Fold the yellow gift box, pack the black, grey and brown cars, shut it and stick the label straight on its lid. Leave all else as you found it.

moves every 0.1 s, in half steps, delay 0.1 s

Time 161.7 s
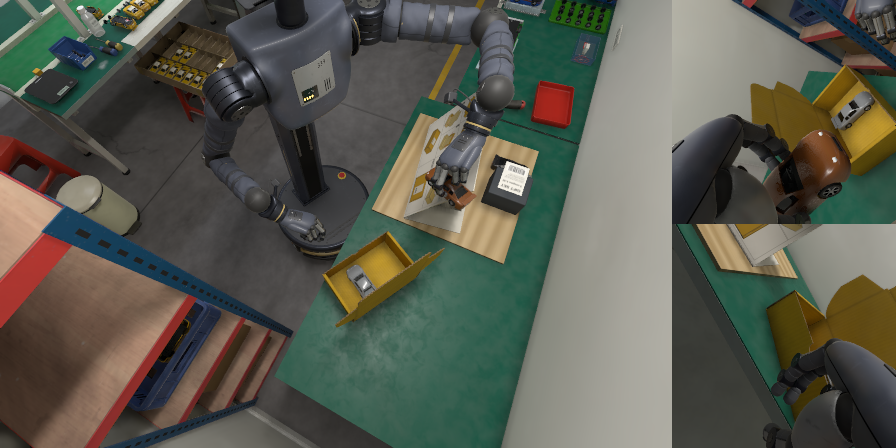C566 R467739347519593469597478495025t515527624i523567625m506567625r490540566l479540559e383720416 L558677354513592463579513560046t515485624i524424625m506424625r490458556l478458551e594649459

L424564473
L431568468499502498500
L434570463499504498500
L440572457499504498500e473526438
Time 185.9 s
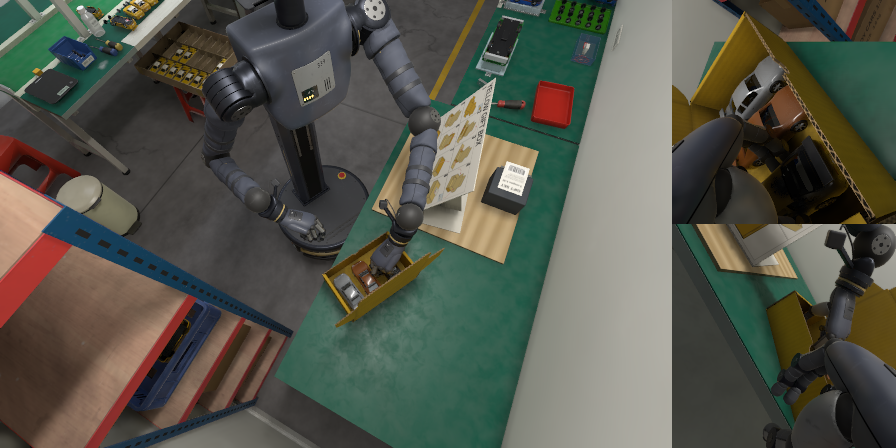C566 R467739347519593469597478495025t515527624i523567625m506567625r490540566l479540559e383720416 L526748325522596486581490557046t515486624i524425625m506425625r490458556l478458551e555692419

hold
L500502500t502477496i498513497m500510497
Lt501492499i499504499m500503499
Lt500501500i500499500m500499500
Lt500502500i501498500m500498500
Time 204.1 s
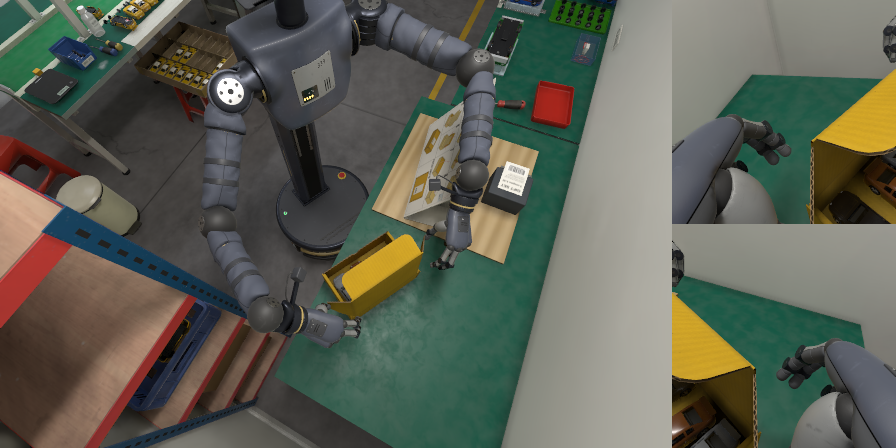C566 R492707281528590533585493448067t511505624i524587626m506587625r490541565l478539559e411687337 L552707323458590486482507598067t512495624i524414625m506413625r490460566l478461559e583657432

R520500538t507504501 L459500495t506496500
R521500529t506504501 L464500491
R519500523500502497500 L471500491497498500500
R514500522499502496500 L477500495t502500500
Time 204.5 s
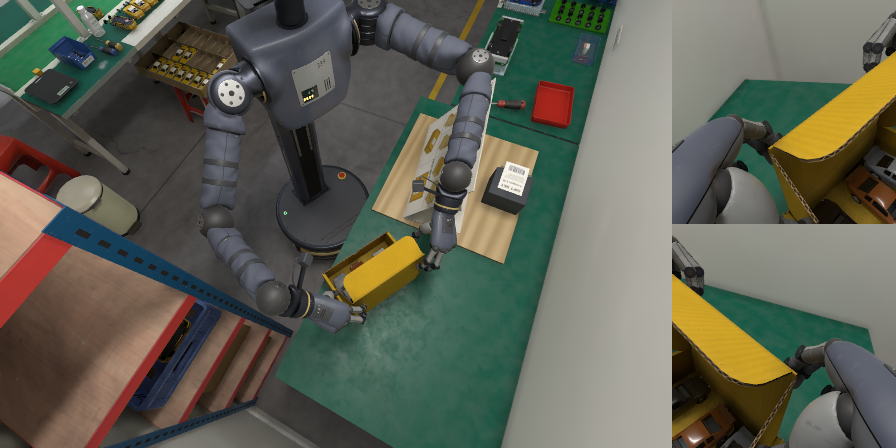C566 R495707289530590533584491447064t516507625i524587626m506587625r490541565l478539559e408691339 L543707322458590484481509598062t517490625i524414625m506413625r490460566l478461559e581654430

R500500527498496497500t502502500 L475500510496504498500
R486502532496492498500 L473500524495508496500t501501500
R480512534496492498500t501501499 L475514530496508498500t501502500
R482526533498492497500t501500499 L478528531497508500500t500502500e509510516
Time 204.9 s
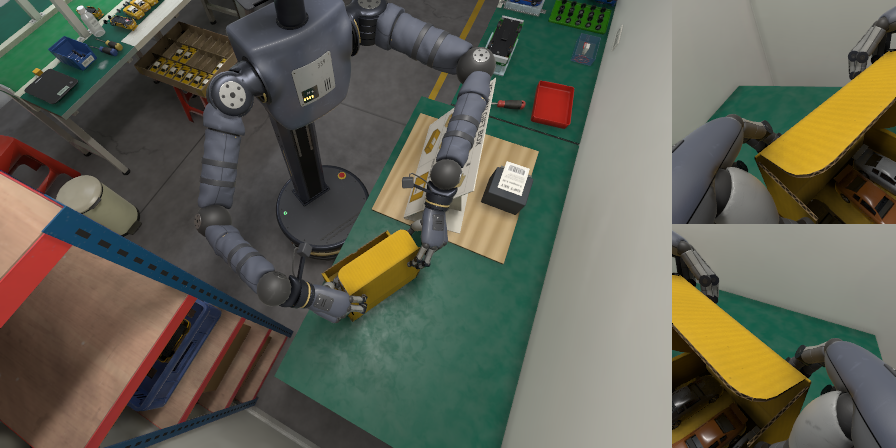C566 R495708295531590531586487450062t518509625i524587626m506587625r490541565l478539559e405693342 L537707324460590482485513598062t517491625i524413625m506413625r490460566l478461559e582654430

R484538529498494497500t500499499 L478538528497506500500t500502500e505518511
R483540524498498497500t500499500 L483542524496504501500e506524515
R482540523499500496500t500499500 L484542522496500501500t500501500i500503501
R485538520i499498500 L484538522497498500500
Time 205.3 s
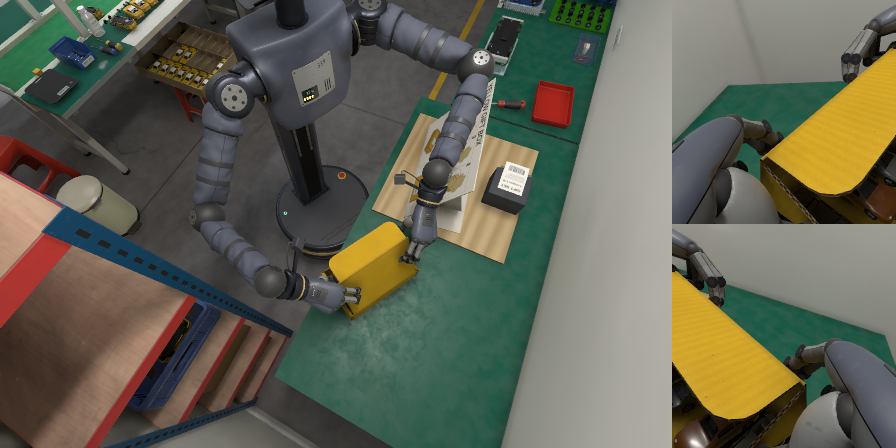C566 R492716301533589531587484453065t516507624i524588625m506587625r490541565l478539559e398697347 L533715330459589481489516598067t516494624i524411625m506413625r490460566l478461559e584658434

R487536519500500497500e472510520 L486536522497498500500i499504501
R487532517498502497500i499497500 L488532518497498500500t501495500i499503500m500503500
R491520511499502498500 L494522512t500492500i499504500m500504500r500499498l501499499
Ri500497500 Ll501499498
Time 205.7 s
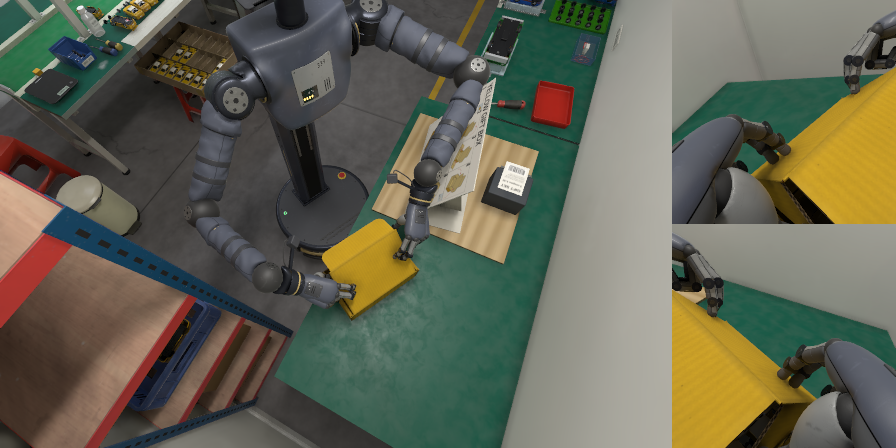C566 R489723305536589529586481453066t515506624i524587625m507587625r490541565l478539559e392699352 L531722334460589477487519597066t514494624i524413626m506413625r490460566l478461559e584666437

Rt501502501 Lt501493500r500500497
Lr500500497l500500498
Ll500500498
Rm499499500 Lt502496500r500499497l500500498
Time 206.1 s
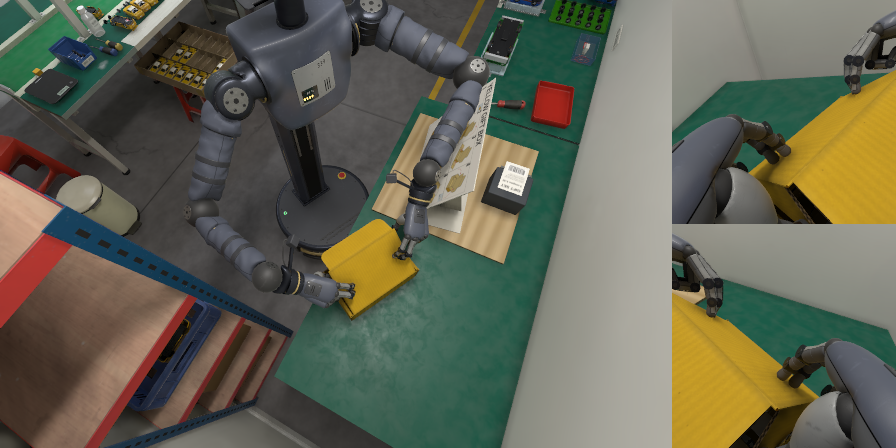C566 R489723305536589530586481453066t515506625i524586625m507587625r490541565l478539559e391700352 L530722334460589477487519597062t513490624i524413626m507413625r490459562l479460557e584667438

R496496505498502504500t502501500i499500500m499500501 L503502500500496500500t501498500i500501500m500502500r500500499l500500499
R489486513495506511500m499501501 L507504503500488500500t500501500i500500501m500501500r500500501l500500501
R482480520494508516500t502500500 L511504505502484499500t500502500i500498500m500498500
R479478522494508519500i501500500 L512502503500482500500t500502500
